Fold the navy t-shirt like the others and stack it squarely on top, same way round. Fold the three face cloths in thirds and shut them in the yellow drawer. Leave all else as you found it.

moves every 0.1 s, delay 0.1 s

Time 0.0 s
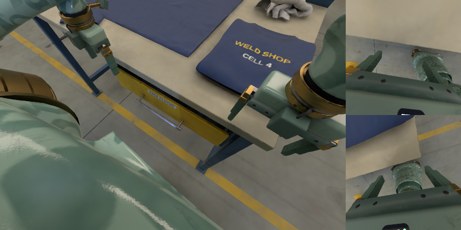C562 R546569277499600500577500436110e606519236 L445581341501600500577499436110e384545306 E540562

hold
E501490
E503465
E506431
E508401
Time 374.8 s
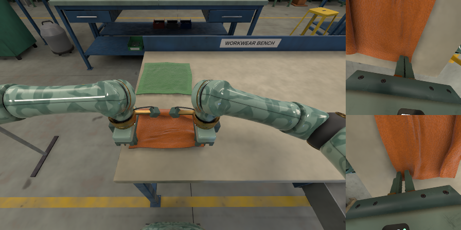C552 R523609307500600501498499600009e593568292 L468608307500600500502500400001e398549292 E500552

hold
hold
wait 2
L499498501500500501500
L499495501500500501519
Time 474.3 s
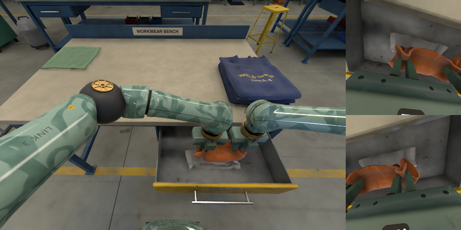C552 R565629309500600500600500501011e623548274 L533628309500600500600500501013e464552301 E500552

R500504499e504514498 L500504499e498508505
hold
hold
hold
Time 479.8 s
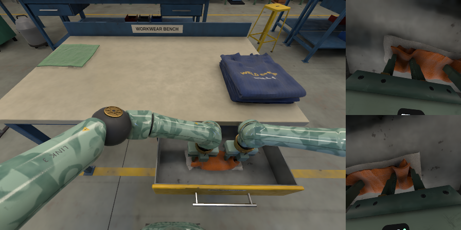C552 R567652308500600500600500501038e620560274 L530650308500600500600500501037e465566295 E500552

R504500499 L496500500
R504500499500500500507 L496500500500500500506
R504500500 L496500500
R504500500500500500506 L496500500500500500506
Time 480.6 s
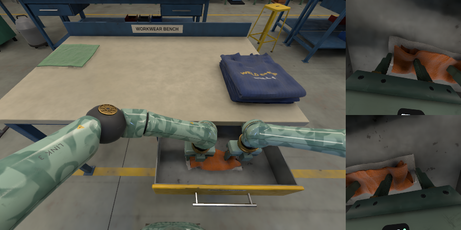C552 R570652308500600500600500501065e621560272 L527650308500600500600500501060e462566297 E500552

R502500499
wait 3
R500500500
hold
hold
R501494500 L499494499
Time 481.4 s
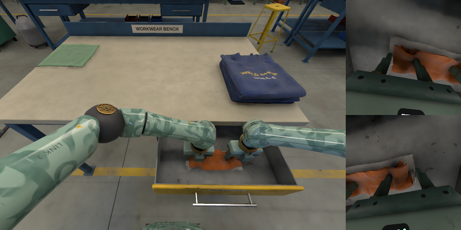C552 R571652308500600500600500501065e622560272 L526650308500600500600500501060e461566297 E500552

R501487500 L499487499
R501484499 L499484500
R501483499500500500497 L499484499
R505479500 L495480500
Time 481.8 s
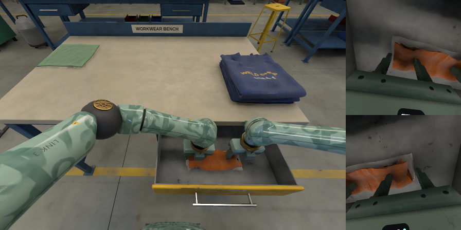C552 R572647308500600500600500501065e624557271 L526645308500600500600500501060e459562299 E500552

R508475500 L491475500
R510473500 L489473499
R510474500 L490474499
R506484499 L494483500
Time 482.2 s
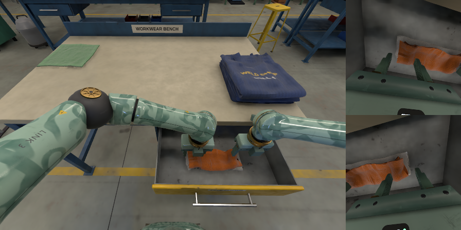C552 R575636308500600500600500501062e628551267 L522634308500600500600500500060e453555302 E500552

R502494499
R500499500
hold
R499501500500500500479 L500500499500500500480
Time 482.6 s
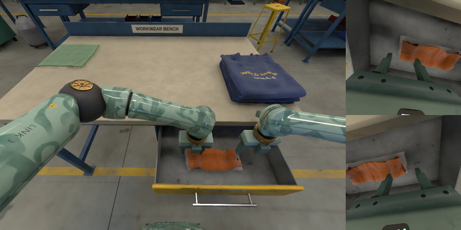C552 R576633308500600500600500501062e628550266 L521631308500600500600500500060e453554303 E500552

R497506500 L500507499
R494513500500500500476 L501514499500500500478
R492516501 L502518499
R492516501500500500480 L502518499500500500480
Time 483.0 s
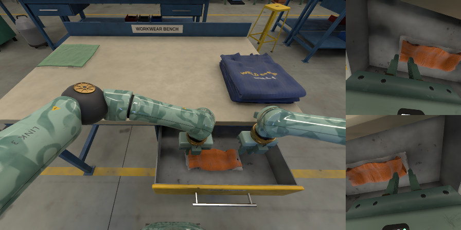C552 R574637308500600499600500501020e626553268 L522635308500600500600500501020e454557302 E500552

R492516500 L501517499
R492516500 L501517499
R497515501 L500515499
R502515500 L500513499
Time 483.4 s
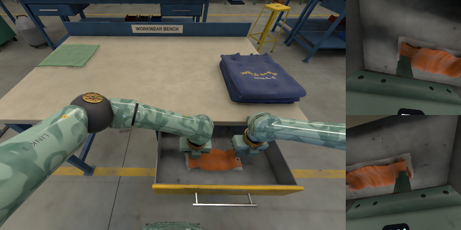C552 R571643309500600499600500501000e624556271 L522642308500600500600500501000e455561300 E500552

R503514500 L500512500
R503513499 L499511499
R502508500 L499507500
hold
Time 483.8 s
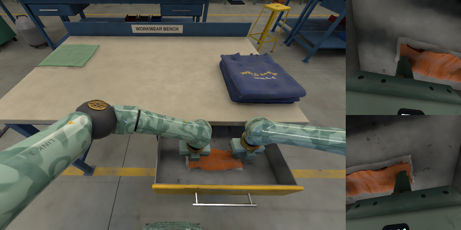C552 R572650309500600499600500501000e623559271 L522648307500600500600500501000e456565298 E500552

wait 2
L500500499
R501501500 L500501499
L500502499
L500502500
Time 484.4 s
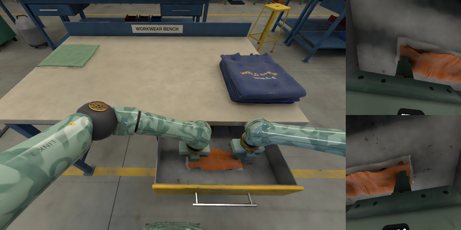C552 R573651309500600500600500501000e623559271 L522649307500600500600500501000e456566298 E500552

hold
L500501500
R500501499 L500502500
hold
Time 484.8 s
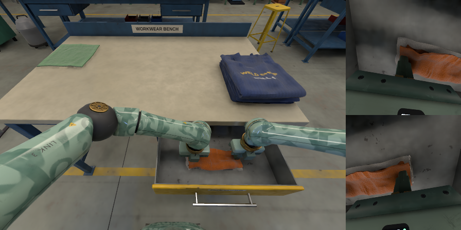C552 R573651309500600500600500501000e623560271 L522650307500600500600500501000e456566298 E500552

R501500500 L499501499
R502500500 L497500499
R504501500 L497501500
R505501500 L496501500
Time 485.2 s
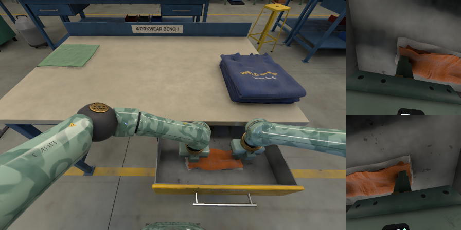C552 R574651309500600500600500501000e623559270 L521650307500600500600500501000e456566298 E500552

R505500500 L496501500
R505500500 L496501500
R505501500 L496501500
R505501500 L496501500
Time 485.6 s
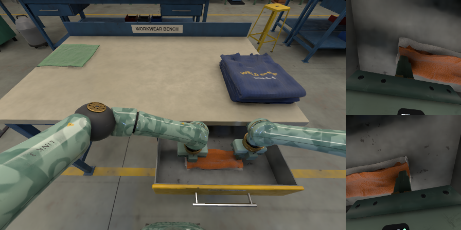C552 R576651309500600500600500501000e624559269 L520650307500600500600500501000e454566298 E500552

R505500499 L496501500
R504500499 L496501499
R502500500 L497501499
R501501500
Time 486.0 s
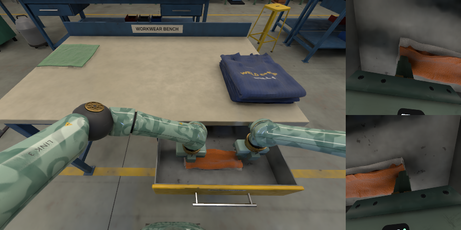C552 R578652309500600500600500501000e624559268 L519651307500600500600500501000e453566299 E500552

L499501500
hold
hold
R500492500 L499494499
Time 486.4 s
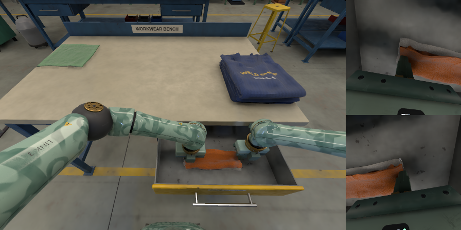C552 R578652309500600500600500501000e624559268 L519651307500600500600500501000e453566299 E500552

R501486500 L498487500
R501483500 L498484500
R501482499500500500515 L498482500500500500515
R502477499 L495477499
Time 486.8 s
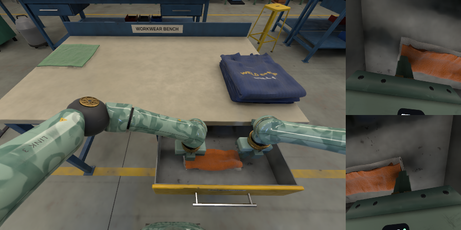C552 R578646309500600500600500501000e626557267 L518645307500600500600500501000e452563300 E500552

R504471500500500500530 L492471500500500500528
R505467499 L490468499
R504470499500500500500 L490470499
R502481500 L494481499
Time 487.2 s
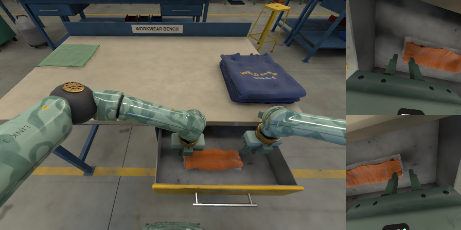C552 R580632309500600500600500501030e630550264 L514631307501600500600499500031e445553304 E500552

L498493500
hold
hold
R495485499500497500503 L498485500500503501500
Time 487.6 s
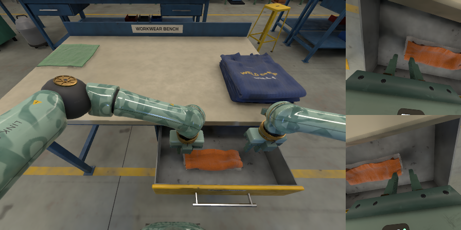C552 R580631309500600500600500501030e630549263 L513630307500600500600500500031e445552304 E500552

R491469499500493500504 L496471500500506501504
R489463499500492500500 L495465501500507500500
R488464499500492500500 L495466501499507500500
R488465500500492499500 L495466502499507501500
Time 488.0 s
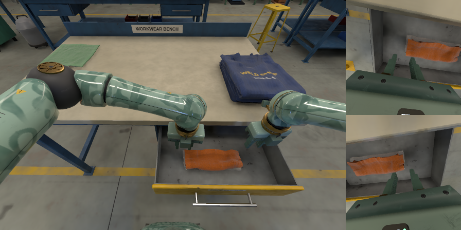C552 R576616309500600500599500512034e631544264 L512616308500600500600500490035e442543305 E500552

R488466500500492499503 L494467502500508501503
R483473504500489500500 L490474506500511501500
R479481508500486500500 L486481510499514500500
R477485510499484500500 L484485514499516500500
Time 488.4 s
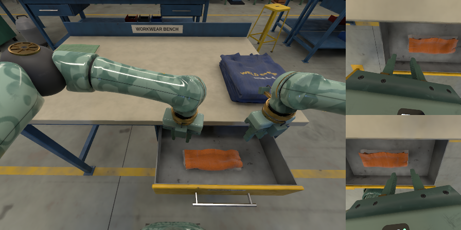C552 R569604311500600501596500528037e628541270 L507604310500600500597500474038e437536306 E500552

R477485511499484500500e485492522 L484485514500516500500
R477485510500484500500e485491521 L484485513500516501500
R477485510501484500504 L484485513500516501503
R477485510500484500500 L483485514500516500500
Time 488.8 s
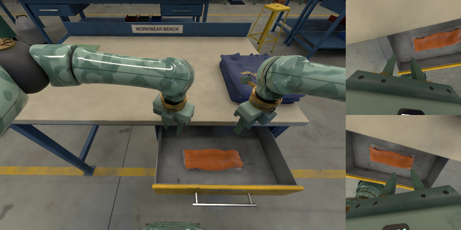C552 R558598316500600500586500551041e621537279 L500598317499600500587501451041e430534305 E500552

R478485511500484500500 L484485513500516500500
R477485510500484500500 L484485512500516501500
R478486511500484500500 L484486513500516501500
R480491516501484500500 L484491517500516500500
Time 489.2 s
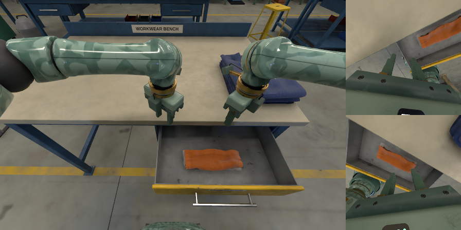C552 R550592320500600500574500568041e615535285 L494592322499600500575501433041e425533304 E500552

R482497522501483500500 L485497521499516500503
R483500524500483500500 L485499523499517501500
R483500524500483500500 L485499522500517501500
R483499524501483501500 L485498522501517500500e494511498
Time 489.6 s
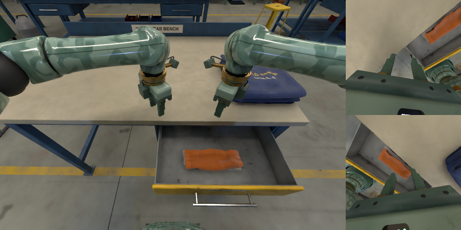C552 R541591331501600499551500586041e603536294 L486590332499600500553500415044e421535303 E500552

R483499524501483501503 L484498522500517500500e495512498
R483500525501483500500 L484499522500517500500
R483500525501483500500 L485499522500517500500
R483499525501483500500 L485499522500517501500
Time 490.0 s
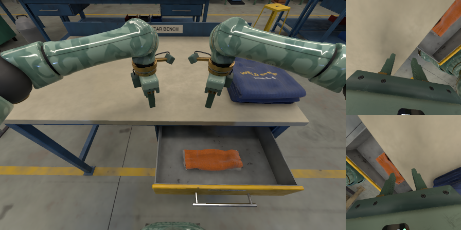C552 R533591341500600499527501596044e592539299 L480590342500600500529500404044e419540302 E500552

R483499524501483500500 L485498522500517501500
R483500524501483500500 L485498522501517500500
R484500523501484500500 L486498521501516500500
R490499514501490500500 L491499512500510500500
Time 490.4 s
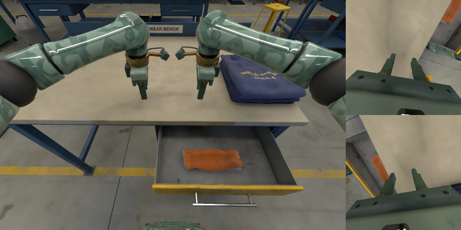C552 R526591352500600499502501600044e580541303 L473590352500600500504500400044e420542303 E500552

L498499503
hold
hold
R500500500
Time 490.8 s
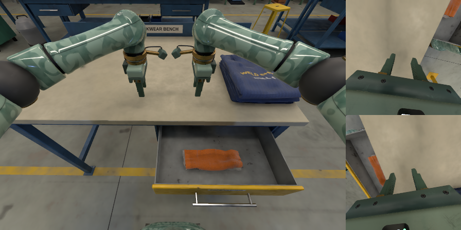C552 R525591353500600500499500600044e578541304 L472590353500600500501500400044e421542303 E500552

hold
L500499500 B500503500
B500511500
B500523500
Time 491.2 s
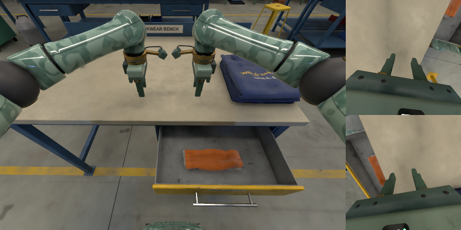C552 R525591353500600500499500600044e578541304 L472590353500600500501500400044e421542303 E500552

B501536500
B501545500
B501553500
B501557500
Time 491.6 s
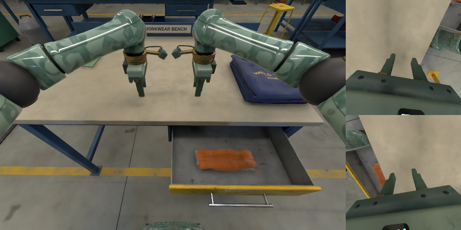C552 R525591353500600500499500600044e578541304 L472590353500600500501500400044e420542303 E500552

B501560500
B501559500
B501557500
B501550501
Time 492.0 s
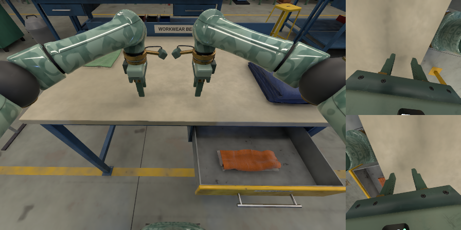C552 R525591353500600500499500600044e579541304 L473590353500600500501500400044e421542303 E500552

B501543500
B501532500
B500520500
B500509500
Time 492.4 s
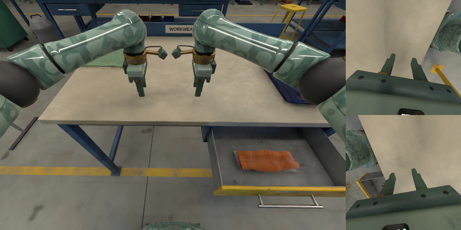C552 R526591353500600500499500600044e580541304 L473590353500600500501500400044e423542303 E500552

B501503500
B503503500
B504506500
B506509500
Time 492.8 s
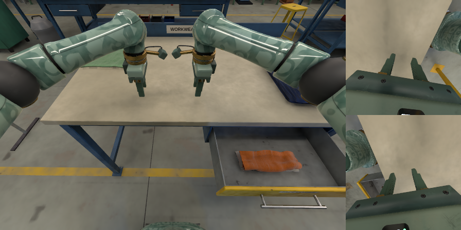C552 R525591353500600500499500600044e578541304 L472590353500600500501500400044e421542303 E500552

B508511500
B509514499
B511516499
B513518499
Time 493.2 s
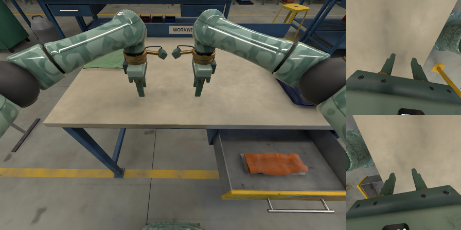C552 R525591353500600500499500600044e578541304 L472590353500600500501500400044e421542303 E500552

B514520500
B515523500
B516525499
B517526499
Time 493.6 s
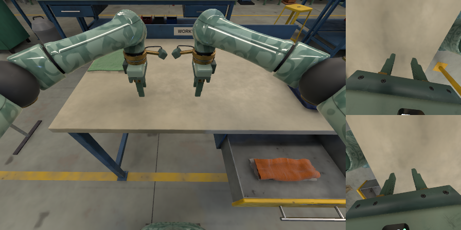C552 R525591353500600500499500600044e578541304 L472590353500600500501500400044e421542303 E500552

B518527499
B519528499
B519528499
B520529499
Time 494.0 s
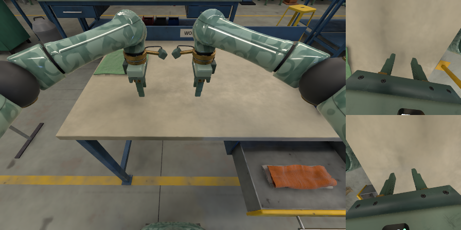C552 R525591353500600500499500600044e578541304 L472590353500600500501500400044e421542303 E500552

B521530499
B520530499
B520530499
B520530499
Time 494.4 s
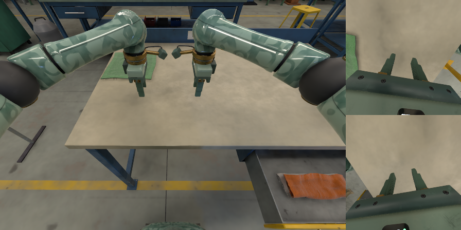C552 R525591353500600500499500600044e578541304 L472590353500600500501500400044e421542303 E500552

B520529499
B519528500
B518527500
B518526499
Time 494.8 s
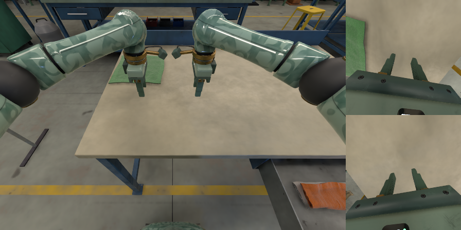C552 R525591353500600500499500600044e580541303 L472590353500600500501500400044e422542302 E500552

B517526499
B516524499
B515522499
B513519499
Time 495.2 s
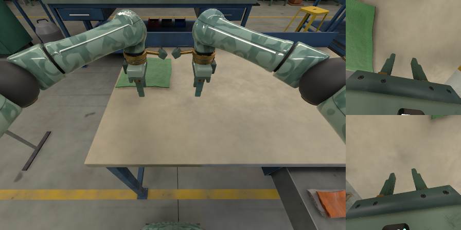C552 R525591353500600500499500600044e580541303 L472590353500600500501500400044e422542302 E500552

B511517500
B510515500
B509513500
B508511499
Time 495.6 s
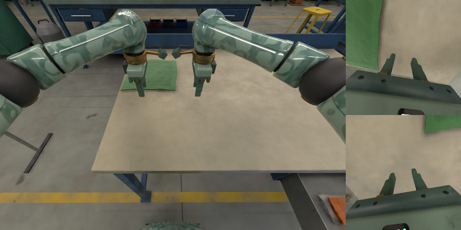C552 R525591353500600500499500600044e578541304 L472590353500600500501500400044e421542303 E500552

B506508499
B503505500
B501503500
B501502500
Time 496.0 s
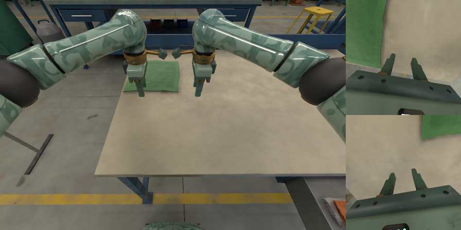C552 R525591353500600500499500600044e578541304 L472590353500600500501500400044e421542303 E500552

B504505500
B508511500
B511516500
B513520500
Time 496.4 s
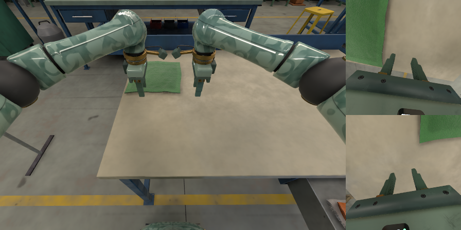C552 R525591353500600500499500600044e579541303 L472590353500600500501500400044e421542302 E500552

B515523500
B517525500
B517524500
B517524500
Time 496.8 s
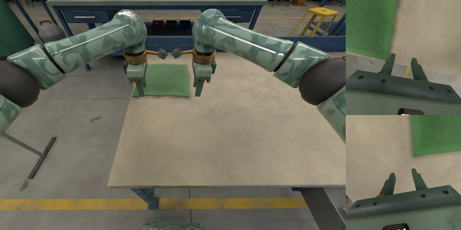C552 R525591353500600500499500600044e580541303 L472590353500600500501500400044e422542302 E500552

B515522500
B513519500
B510515500
B507510500
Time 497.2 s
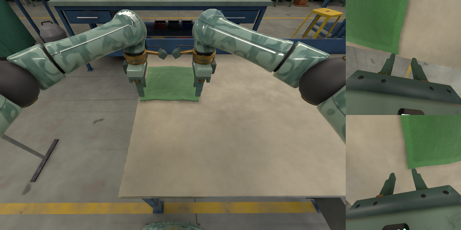C552 R525591353500600500499500600044e579541304 L472590353500600500501500400044e421542303 E500552

hold
hold
hold
hold
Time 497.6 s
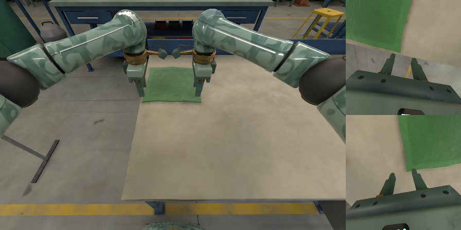C552 R525591353500600500499500600044e578541304 L472590353500600500501500400044e420542303 E500552

hold
R501510509 L500510510
R502521518 L501520520500501500500
R502527522500501500500 L501526525
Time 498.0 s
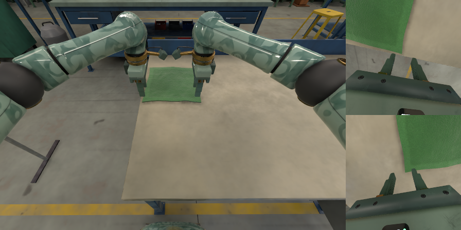C552 R526596357500600500499500600044e575544304 L473594357500600500501500400044e425545304 E500552

R501526521 L501525524500501500500
R501523513 L501523515
R501520505 L501521506
R500512501 L500512502
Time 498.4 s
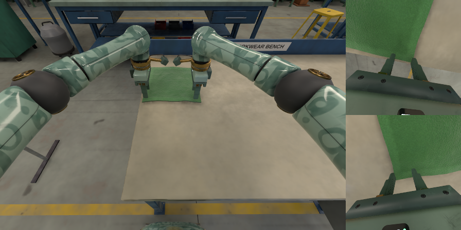C552 R526605363500600499500501600044e569548304 L473604364500600499500499400044e433549304 E500552

hold
R500499500
L500500499
hold
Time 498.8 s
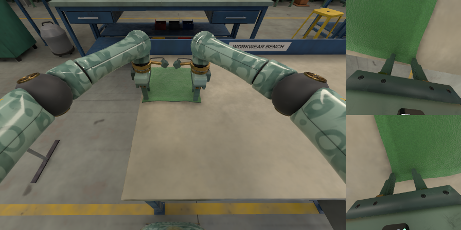C552 R527608363500600500500500600044e568550304 L473606365500600500500500400044e434550304 E500552

hold
R500500499 L500500499
R500501499 L500502499
R500503499 L500503499
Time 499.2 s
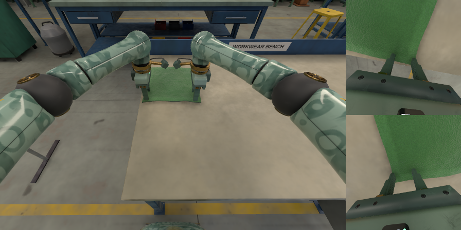C552 R526608363500600500500500600044e569550304 L473606365500600500500500400044e433551304 E500552

R500504500 L500503500
R500503500 L500503500
R500503499 L501504499
R500503499 L500504499
